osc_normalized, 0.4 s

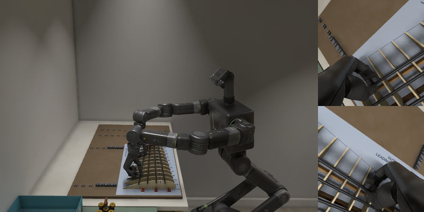R 562 15 52, -54 16 -82, 80 -19 -57, 2, tips 15 38 124, 23 54 125, 6 54 125, -10 42 56, -22 41 51. L 622 254 59, -55 16 -82, -80 18 57, 1, tips 15 -38 124, 24 -55 125, 7 -55 125, -10 -42 56, -22 -41 51. Base. Camera 805 1477 820, -21 -93 -31, -98 20 4

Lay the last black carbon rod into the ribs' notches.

[-0.004, -0.001, -0.041, 0.012, 0.015, 0.000, 1.00, 0.000, 0.000, 0.000, 0.000, 0.000, 0.000, 0.000, 0.000, 0.000, 0.000, 0.000, 0.000, 0.000, 0.000, 0.000, -0.001, 0.002, -0.035, 0.013, 0.002, -0.014, 1.00, 0.000, 0.000, 0.000, 0.000, 0.000, 0.000, 0.000, 0.000, 0.000, 0.000, 0.000, 0.000, 0.000, 0.000, 0.000, 0.000, 0.000, 0.000]
